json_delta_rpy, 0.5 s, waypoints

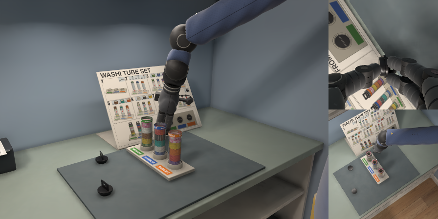R 970 -162 68, 44 -3 -90, -77 49 -40, 7, tips 0 -14 176, 15 15 178, -15 16 178. Base. Camera 80 304 442, 84 -45 -29, -47 -88 1

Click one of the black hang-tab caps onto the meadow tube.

{"arm": {"position": {"x": -22.1, "y": -20.4, "z": 8.5}, "rotation": {"roll": 23.3, "pitch": 14.1, "yaw": -11.3}, "grip": 0.00, "thumb": {"thumb_x": 0.0, "thumb_y": 11.8, "thumb_z": -4.8}, "index": {"index_x": 0.0, "index_y": -9.1, "index_z": -3.2}, "middle": {"middle_x": 0.0, "middle_y": -9.2, "middle_z": -3.3}}}
